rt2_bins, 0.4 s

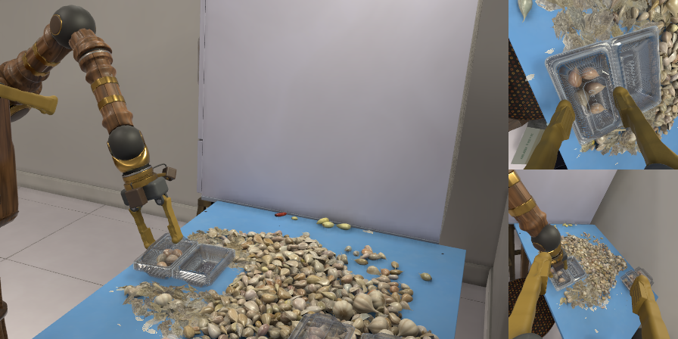R 448 -87 367, 70 63 -33, 71 -68 21, 100. L 564 99 67, 38 2 -92, 92 5 39, 51. Camera 1131 -857 589, -34 89 -31, 93 38 5

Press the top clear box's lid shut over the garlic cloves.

0 128 128 128 128 128 128 0 128 128 126 128 128 128 123
